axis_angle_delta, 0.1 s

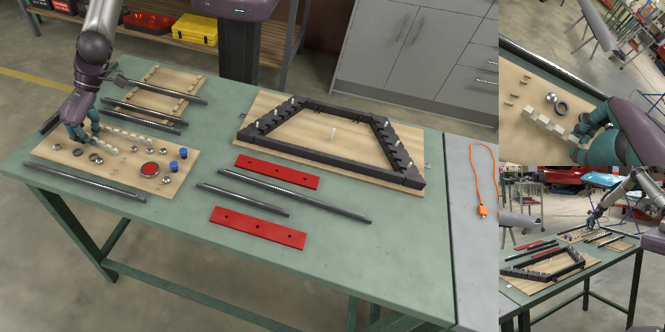R 724 -136 884, 0 0 -100, 98 -21 0, 5, tips 15 34 125, 25 54 126, 6 55 126, -10 40 66, -22 39 60. Base. Camera 1174 442 1525, -61 -17 -77, -32 95 4

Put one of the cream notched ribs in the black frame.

position: 0.0 0.0 1.0; gripper: 0.0; thumb: 0.1 0.7 -0.3; index: -0.2 -0.3 -0.2; middle: 0.0 -0.2 -0.2; ring: 0.0 0.1 -0.1; little: 0.0 0.0 0.0
base: 0.0 0.0 0.0
